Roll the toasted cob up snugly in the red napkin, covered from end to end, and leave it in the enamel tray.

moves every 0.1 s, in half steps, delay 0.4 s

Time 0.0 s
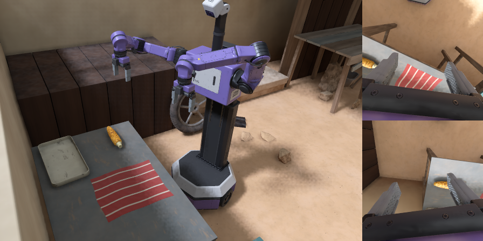C535 R425680608500600500576500435094e439658685 L512679537500600500576500435094e594612549

hold
B500500503
B500500511
B500500522
R502500498 L502500498 B500500534
B500500544
R502500496 L504500498 B500500554
B500500562
R502498498 B500500569
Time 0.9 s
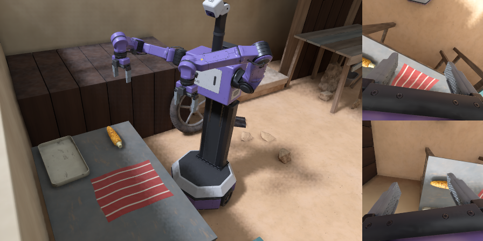C535 R427680603500600500579500438094e437658681 L516679535500600500579500438094e597612550

R502498498 B500500573
L504500500 B500500577
B500500580
R502500500 L502500500 B500500582
B500500581
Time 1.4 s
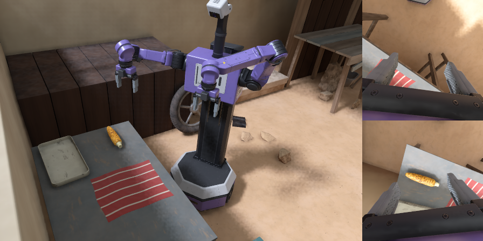C535 R440680573500600500590500457094e433658653 L542679526500600500590500457094e616612558

B500500578
B500500573
B500500568
B500500561
B500500553
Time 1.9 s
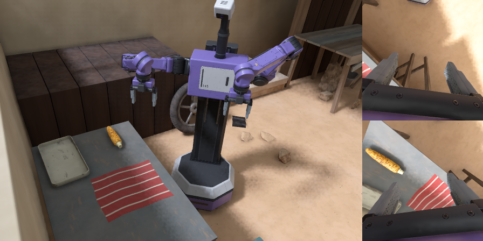C535 R467680538500600500599500485094e437658614 L578679524500600500599500485094e639612576

R498500502 B500500543
L498498500 B500500533
R496500502 B500500522
L496498500 B500500510
R496500502 L496500500 B503500499
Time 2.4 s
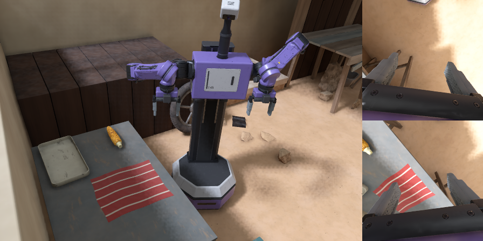C535 R494680518500600500600500508094e448658583 L606680530500600500600500508094e654612595

B511500488
B520500476
R498502494 L498504492 B530499464
B539498454
R496502496 L496502494 B548498445
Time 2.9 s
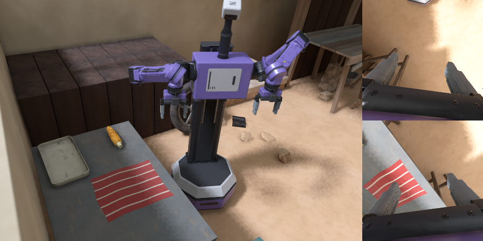C535 R501680515500600500599500513094e453658575 L612679532500600500599500513094e657612601

B555497439
R496502500 B560496431
L496500498 B565496426
B568495423
B570495420
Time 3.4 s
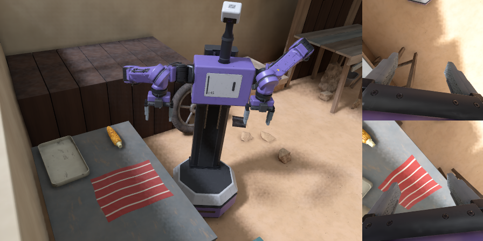C535 R482680507500600500600500497094e445658575 L593679506500600500600500497094e651612572

B571495420
B570495422
B567495423
B563495428
B558496436
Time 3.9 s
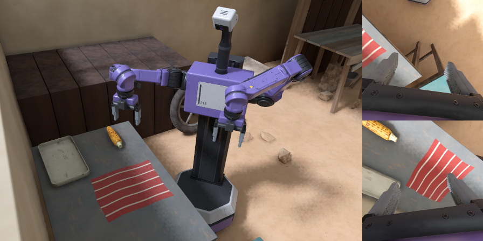C535 R446680502500600500595500469094e430658577 L553679469500600500595500469094e627612517

B551497443
L504498502 B544497452
R504498502 B536498460
R504498502 B526499472
R504498500 B516499483
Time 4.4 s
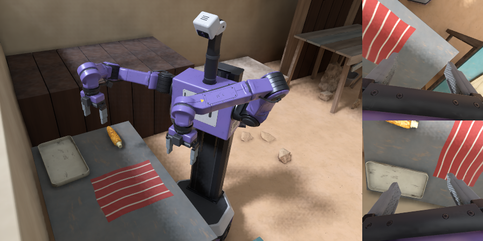C535 R414680505500600500585500447094e416658582 L510680447500600500585500447094e589612471

R506496500 L508498502
hold
hold
R502498500
hold
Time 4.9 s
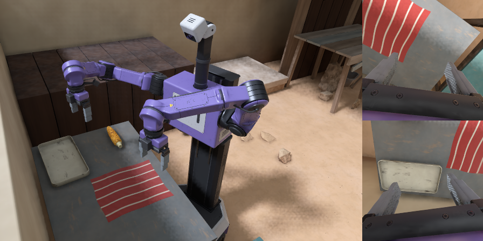C535 R397680509500600500577500436094e410658586 L484680439500600500577500436094e567612453

hold
hold
hold
R508512512502516500486 L508512500500516500460 B500500500
R513526524502534500500 L514526498500534500460
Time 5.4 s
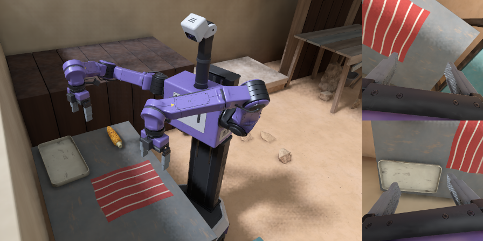C535 R398680509500600500577500436094e410658585 L485679439500600500577500436094e567612452

R519540534504550500500e501534534 L520538496500550500460
R523544538504556500500e497558524 L522542496500556500480
R527546543506560500500e500580520 L526546497500562500500e515518474
R521542538506552498500e500576516 L528552497500568500500e529540457
R511528526504536498500e502548508 L528552497500568500500
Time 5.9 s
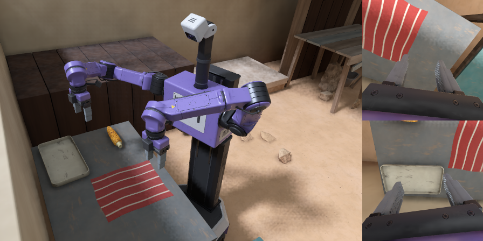C535 R399682511500600501569501428080e410659587 L486682439500600500569500428054e568612451

L520536496500550500500
hold
hold
R500500502500500500500
L500500502
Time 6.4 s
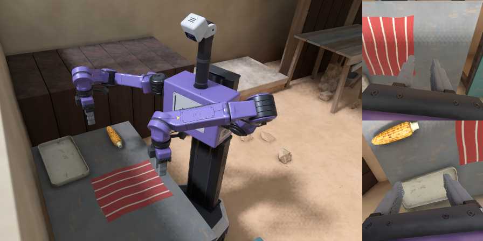C535 R403690518501600504542503409080e410671591 L491691438500600500535500406034e573619443

hold
hold
R502500502500496500500
R500502504500488500500 L500500500
R500502506502480500500
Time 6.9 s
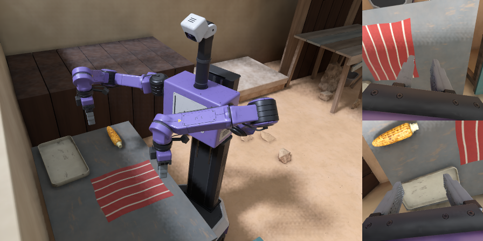C535 R403690519501600504540503408080e410672591 L492693438500600500524500403034e574621441

R498504508502472502500
R498504508502464502500
R498504512504454502500
R500506514504444500500
R500506516506436500500
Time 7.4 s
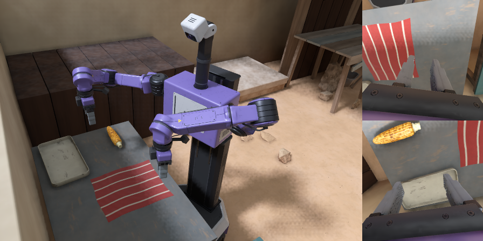C535 R403691519501600504546503411080e410672592 L492693438500600500524500403034e574621441

R500508518506430500500
R498510522508422498500e504494518
R497512524508414498500e506496520
R499512524508408496500
R499514526510402494500
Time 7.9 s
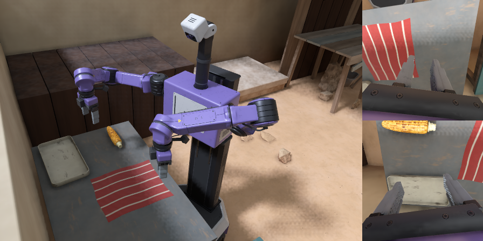C535 R403692522498600507574506434080e411670594 L492693438500600500524500403034e574621441

R501516526510396492500
R501516528512392490500
R503518530512388488500
R503520532512384488500
R507522532512382486500
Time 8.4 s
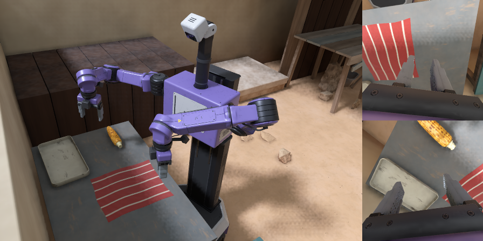C535 R402694527495599510599506490080e412669599 L492693438500600500524500403034e574621441

R507522530510378484500
R509524530510378480500
R511524530510376478500
R513526530510376478500
R515526528508376478500
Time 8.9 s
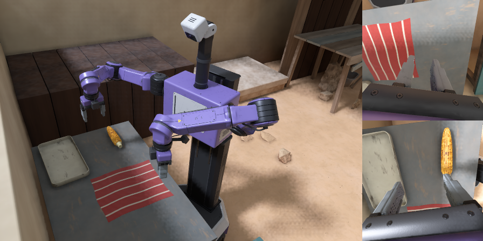C535 R403698532493599514581497559080e415667605 L492693438500600500524500403034e574621441

R517528526507376476500
R519528524505378476500
R522526522501380476500
R524526522501384476500
R524526520499388476500
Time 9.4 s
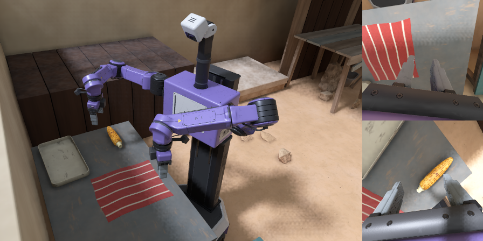C535 R406704539495599516497484599080e418667611 L492693438500600500524500403034e574621441

R526526519497392476500
R526526515495396476500e518514522 Le502500500
R526524513494402478500
R526522509492408480500
R526520509492414482500
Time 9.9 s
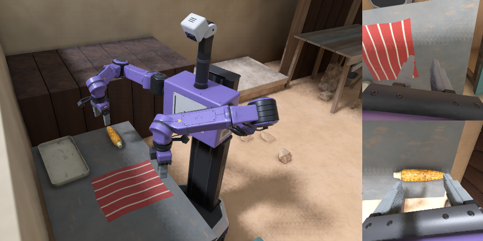C535 R410709543500599514423491564080e422668617 L492693438500600500524500403034e574621441

R524518507490420484500
R524516507490428486500
R522516504490436486500
R520514504492444488500e512514510
R516510502492452490500
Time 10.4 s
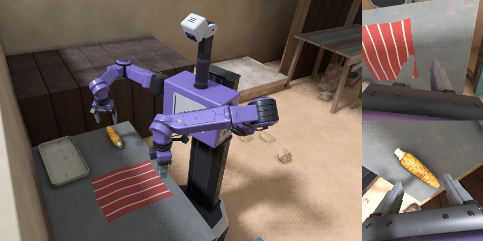C535 R415714545506599511400506502080e425671621 L492693438500600500524500403034e574621441

R514508502492460492500
R510506500494470494500
R508504500496480496500
R506502500498488498500
hold
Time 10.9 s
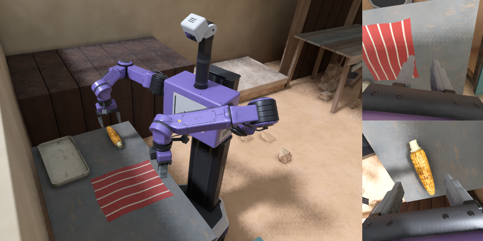C535 R419717546510599508409513460080e427673624 L492693438500600500524500403034e574621441

hold
R500500500
hold
hold
R498524506500500500490
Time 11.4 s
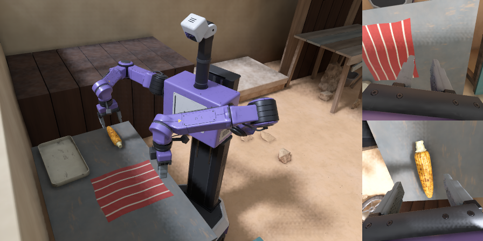C535 R421718546512599507415514449080e428673625 L492693438500600500524500403034e574621441

R496552512
R496584520
R495602524
R500608522
R504602516500498500488
R508584510
R508564506
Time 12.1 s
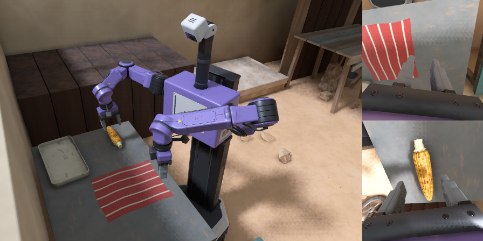C535 R420722547512599507415514449070e430674626 L492693438500600500524500403034e574621441

R506538504498500500500
R502520502
hold
R500500500500500500475
hold
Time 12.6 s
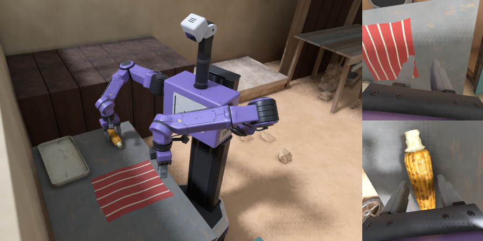C535 R421742551512599508416514448058e432676628 L492693438500600500524500403034e574621441

hold
R500500500
hold
hold
R500470498 L506510498500512500500
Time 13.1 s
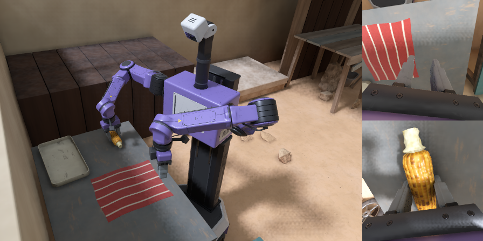C535 R421746551512599507416514448044e432676628 L492693438500600500524500403034e574621441

R504440492 L510518498500524500500
R519420466498502502500 L514526498500534500500
R537422437 L518530498500540500500
R552446405498500504500 L518532496500542500500
R560472387498500504500 L518534494500544500500
R567490379498500506500 L516534496500542500500
R571498375496500506500 L518532496500542500500e518534476
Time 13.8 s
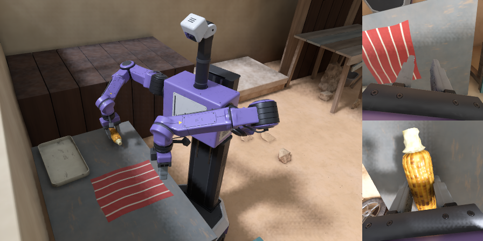C535 R422739550512599507415514448042e432676628 L493695438500600500514500401034e575623440

R573500375494500506500 L518532498500542500500
R573502375494502504500 L518532496500542500500
R571500373494502504500 L518532496500544500500
R571502373494502504500 L518532496500544500500
R571500373494500504500e495490342 L518532498500544500500
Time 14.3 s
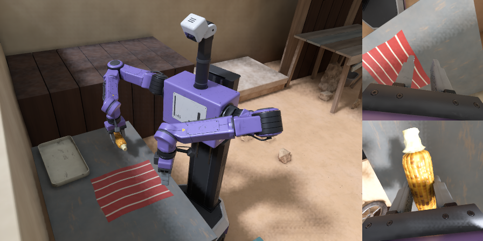C535 R433732528508599506415510448042e416667607 L497702437500600500484500401034e579628436

R573502373494500504500 L518532498500542500500
R573500373496500504500 L518532498500542500500
R571502373496502504500 L518532498500542500500
R571504373494502506500 L518532498500542500500
R567512379 L518532496500542500500e518534488
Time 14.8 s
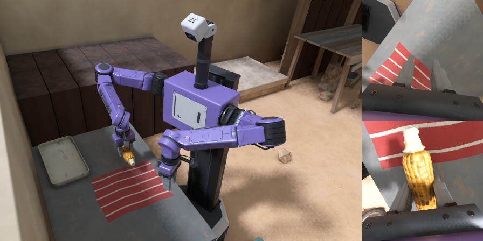C535 R445733505505600504414506449042e409660575 L500708436500600500458500409034e582634432

R552538409 L518532498500542500500e518536488
R531562443496500502500 L518532498500542500500
R515570474 L514528498500538500500
R504558490 L512524500500532500500
R500536498 L508516500500522500500
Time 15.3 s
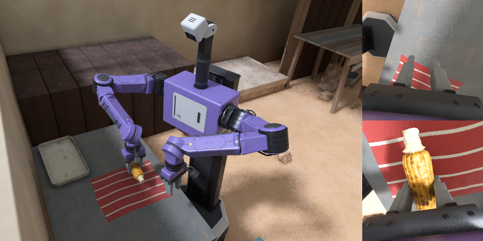C535 R460734478501600502414501450042e415660545 L504715436500600500431500428034e585640430

R500518500
hold
hold
hold
R500498500500500500522
